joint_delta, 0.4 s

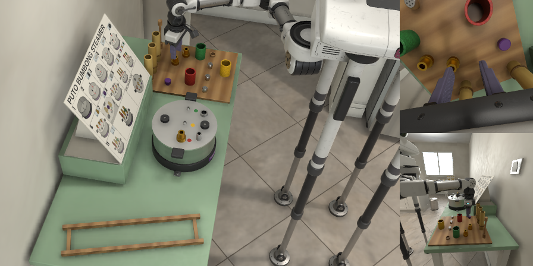R joints 74 88 -89 103 -91 91 -138, 704 -194 112, 0 1 -100, 23 97 1, 42. Torso joints 618. Base. Camera 437 1314 1481, 6 -63 -77, -99 -16 5

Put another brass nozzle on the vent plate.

R508491482446484482306500 B500500500
